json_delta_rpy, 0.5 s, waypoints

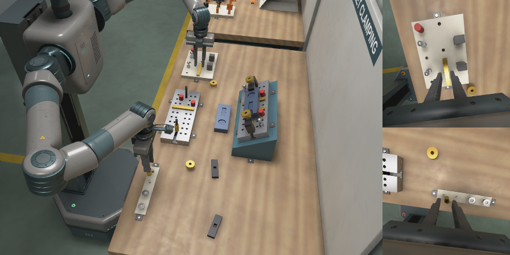R 436 -331 918, 0 0 -100, 0 -100 0, 35. L 520 342 910, 0 0 -100, 100 0 0, 26. Base. Camera 720 -1077 1936, -11 68 -72, 98 17 1

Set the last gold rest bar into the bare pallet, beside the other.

{"right": {"position": {"x": -0.1, "y": -0.2, "z": -0.1}}, "left": {"position": {"x": 0.5, "y": 1.3, "z": -29.1}, "rotation": {"roll": 0.2, "pitch": -0.1, "yaw": 0.9}}, "base": {"forward": -0.1, "left": 0.1, "turn_left": 0.0}}
